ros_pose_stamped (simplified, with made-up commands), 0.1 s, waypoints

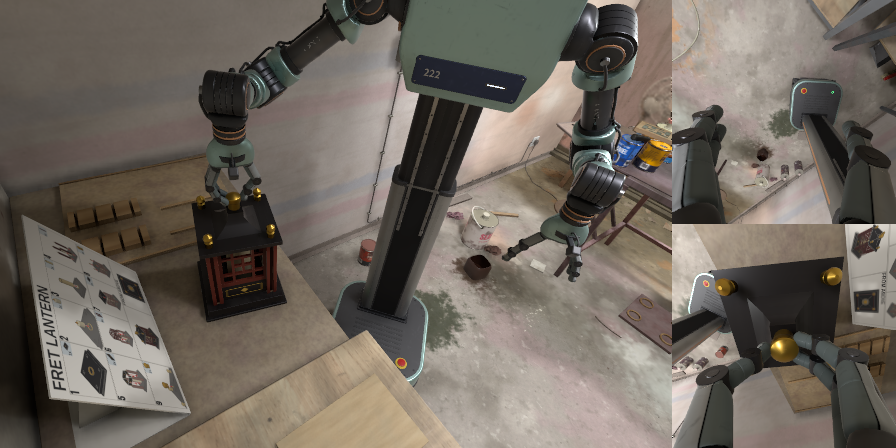R 413 -418 1146, -5 -5 -100, 55 -83 2, 22, tips 0 -21 145, 12 18 146, -12 17 146. L 270 286 1055, 0 0 -100, 0 -100 0, 126, tips 0 75 145, 12 -74 147, -12 -74 147. Base. Camera 991 -88 1669, -73 -13 -67, -26 96 11
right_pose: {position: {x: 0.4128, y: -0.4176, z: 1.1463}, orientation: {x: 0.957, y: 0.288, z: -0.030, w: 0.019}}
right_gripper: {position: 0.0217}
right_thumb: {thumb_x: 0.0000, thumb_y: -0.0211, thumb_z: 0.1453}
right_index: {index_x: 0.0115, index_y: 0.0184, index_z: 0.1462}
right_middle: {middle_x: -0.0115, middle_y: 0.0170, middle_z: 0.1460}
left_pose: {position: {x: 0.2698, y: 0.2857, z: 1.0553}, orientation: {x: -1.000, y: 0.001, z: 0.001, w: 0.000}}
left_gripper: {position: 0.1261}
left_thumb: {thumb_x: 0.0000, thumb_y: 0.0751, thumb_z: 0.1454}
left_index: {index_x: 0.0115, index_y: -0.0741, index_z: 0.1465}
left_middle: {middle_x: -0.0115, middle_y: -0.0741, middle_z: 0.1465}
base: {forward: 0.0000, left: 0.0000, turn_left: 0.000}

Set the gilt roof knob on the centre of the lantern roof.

right_pose: {position: {x: 0.4129, y: -0.4171, z: 1.1457}, orientation: {x: 0.965, y: 0.259, z: -0.031, w: 0.018}}
right_gripper: {position: 0.0077}
right_thumb: {thumb_x: 0.0000, thumb_y: -0.0063, thumb_z: 0.1402}
right_index: {index_x: 0.0115, index_y: 0.0081, index_z: 0.1427}
right_middle: {middle_x: -0.0115, middle_y: 0.0026, middle_z: 0.1404}
left_pose: {position: {x: 0.2698, y: 0.2856, z: 1.0554}, orientation: {x: -1.000, y: -0.001, z: 0.000, w: -0.002}}
base: {forward: 0.0000, left: -0.0006, turn_left: 0.000}
